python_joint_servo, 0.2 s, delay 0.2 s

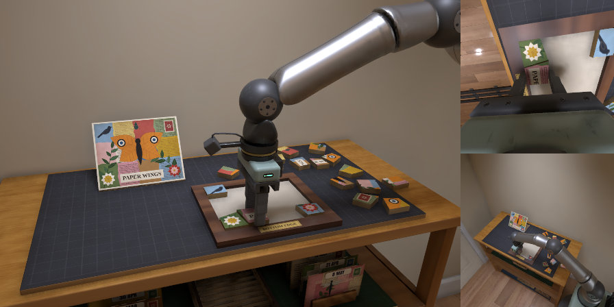R joints 7 51 3 66 -2 62 -2, 695 -62 43, 1 0 -100, -4 -100 0, 46. Torso joints 471. Base. Camera 942 545 449, -28 -87 -40, -95 30 1
arm.servo_j([0.119, 0.895, 0.045, 1.159, -0.041, 1.079, -0.031])
arm.gripper.move(0.046)
torso.move(0.471)
base.move(0.000, 0.000, 0.000)

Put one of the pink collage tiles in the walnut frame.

arm.servo_j([0.118, 0.901, 0.045, 1.160, -0.041, 1.073, -0.030])
arm.gripper.move(0.061)
